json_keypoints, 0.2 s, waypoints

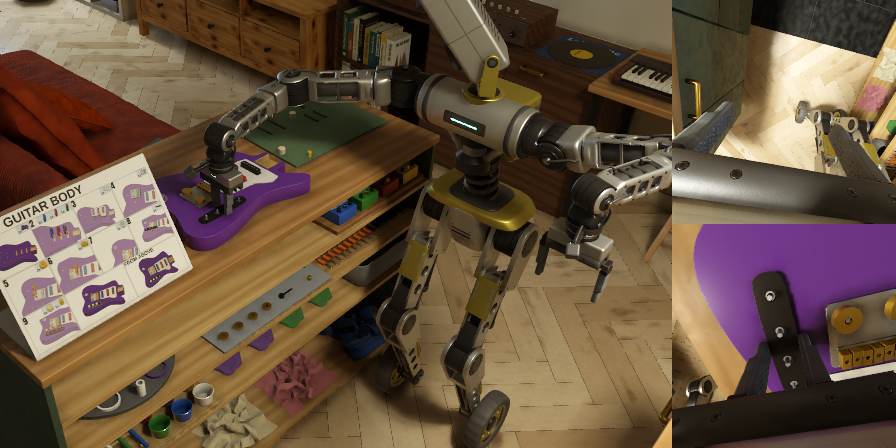R 513 -438 59, -1 -3 -100, 0 -100 3, 33. L 379 431 236, 0 0 -100, 0 -100 0, 110. Base. Camera 1570 802 1189, -63 -51 -59, -65 76 4
{"right": {"points": [513.5, -434.5, 179.0, 512.5, -412.0, 58.3, 512.5, -464.7, 59.9]}, "left": {"points": [379.4, 431.3, 355.7, 379.5, 366.4, 235.6, 379.4, 496.4, 235.7]}, "base": [0.0, 0.0, 0.000]}

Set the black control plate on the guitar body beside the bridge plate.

{"right": {"points": [513.4, -434.6, 176.5, 512.5, -428.4, 56.3, 512.5, -448.4, 56.9]}, "left": {"points": [379.3, 431.3, 355.7, 379.4, 366.3, 235.7, 379.3, 496.3, 235.8]}}
